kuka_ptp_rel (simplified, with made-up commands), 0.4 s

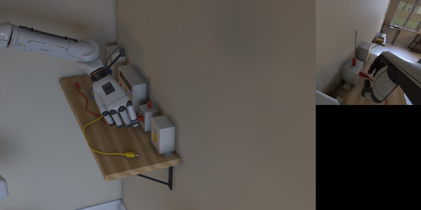R joints 15 9 105 -68 69 106, 592 -301 30, 34 -15 -93, -33 -94 4, 11, tips 24 43 155, 25 90 156, 9 61 105, -14 57 93, -30 56 85. Torso joints 308. Base. Camera -364 -1525 1050, 56 64 -52, 76 -65 1

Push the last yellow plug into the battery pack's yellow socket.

PTP_REL {A1 -0.02, A2 -1.95, A3 0.35, A4 0.29, A5 1.31, A6 -1.82}
GRIP(11.0)
